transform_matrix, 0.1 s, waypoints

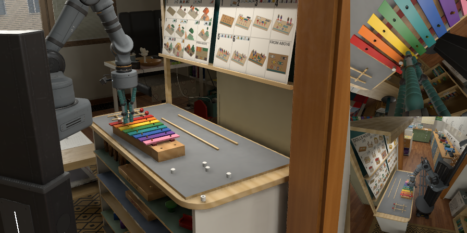R 423 -31 97, 0 0 -100, -57 -82 0, 13. Base. Camera -839 -883 586, 85 43 -31, 44 -90 -4
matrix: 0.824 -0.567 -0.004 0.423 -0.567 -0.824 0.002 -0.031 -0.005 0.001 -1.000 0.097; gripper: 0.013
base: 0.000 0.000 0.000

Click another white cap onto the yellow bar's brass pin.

matrix: 0.820 -0.573 -0.002 0.423 -0.573 -0.820 0.005 -0.032 -0.004 -0.003 -1.000 0.086; gripper: 0.008
